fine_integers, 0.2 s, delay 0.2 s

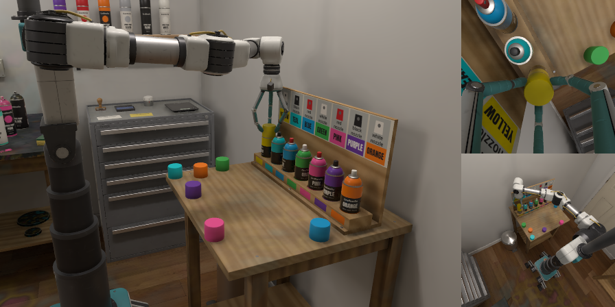R 709 19 1002, 0 0 -100, -49 87 0, 46, tips 0 -29 198, 26 15 198, -25 15 199. Base. Camera 50 -1131 1364, 38 87 -33, 92 -40 1
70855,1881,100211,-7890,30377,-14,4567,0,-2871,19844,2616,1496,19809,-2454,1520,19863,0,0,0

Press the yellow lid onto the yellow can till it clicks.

70812,2002,101396,-7900,30400,-14,3039,0,-1256,19458,569,357,19241,-328,307,19217,35,0,0
